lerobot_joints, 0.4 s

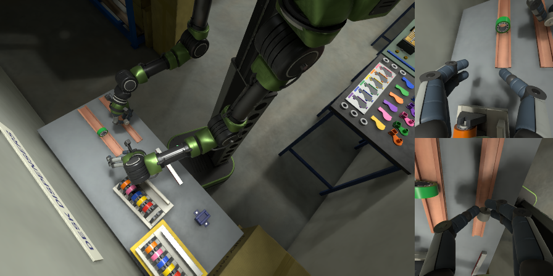R joints -13 -4 89 18 -49 151, 477 -102 902, -2 -1 -100, -82 -57 2, 13, tips 0 -16 144, 12 10 144, -12 18 147. L joints 3 5 79 40 -95 -6, 545 97 951, 53 -55 -65, -85 -35 -40, 54, tips 0 36 145, 12 -35 147, -12 -35 147. Torso joints 828. Base. Camera 483 514 1916, -32 -34 -89, -90 39 17
{"right_j1.pos": -13.1, "right_j2.pos": -4.0, "right_j3.pos": 89.1, "right_j4.pos": 18.0, "right_j5.pos": -49.5, "right_j6.pos": 151.1, "right_grip.pos": 10, "right_thumb_x.pos": 0.0, "right_thumb_y.pos": -15.9, "right_thumb_z.pos": 144.5, "right_index_x.pos": 11.5, "right_index_y.pos": 10.1, "right_index_z.pos": 144.5, "right_middle_x.pos": -11.5, "right_middle_y.pos": 17.8, "right_middle_z.pos": 147.0, "left_j1.pos": 3.4, "left_j2.pos": 5.1, "left_j3.pos": 78.5, "left_j4.pos": 39.7, "left_j5.pos": -95.5, "left_j6.pos": -6.4, "left_grip.pos": 43, "left_thumb_x.pos": 0.0, "left_thumb_y.pos": 36.4, "left_thumb_z.pos": 145.2, "left_index_x.pos": 11.5, "left_index_y.pos": -34.9, "left_index_z.pos": 146.5, "left_middle_x.pos": -11.5, "left_middle_y.pos": -35.1, "left_middle_z.pos": 146.8, "t1.pos": 827.9, "forward.pos": 0.0, "left.pos": 0.0, "turn_left.pos": 0.0}

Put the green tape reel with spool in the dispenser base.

{"right_j1.pos": -2.2, "right_j2.pos": 6.0, "right_j3.pos": 87.3, "right_j4.pos": 14.4, "right_j5.pos": -69.4, "right_j6.pos": 148.9, "right_grip.pos": 0, "right_thumb_x.pos": 0.0, "right_thumb_y.pos": -10.6, "right_thumb_z.pos": 142.5, "right_index_x.pos": 11.5, "right_index_y.pos": 10.7, "right_index_z.pos": 144.3, "right_middle_x.pos": -11.5, "right_middle_y.pos": 7.6, "right_middle_z.pos": 143.7, "left_j1.pos": -11.1, "left_j2.pos": 11.3, "left_j3.pos": 68.4, "left_j4.pos": 42.6, "left_j5.pos": -85.3, "left_j6.pos": 2.0, "left_grip.pos": 43, "left_thumb_x.pos": 0.0, "left_thumb_y.pos": 35.9, "left_thumb_z.pos": 145.2, "left_index_x.pos": 11.5, "left_index_y.pos": -34.4, "left_index_z.pos": 146.6, "left_middle_x.pos": -11.5, "left_middle_y.pos": -34.6, "left_middle_z.pos": 146.8, "t1.pos": 827.9, "forward.pos": -0.1, "left.pos": 0.1, "turn_left.pos": 0.0}
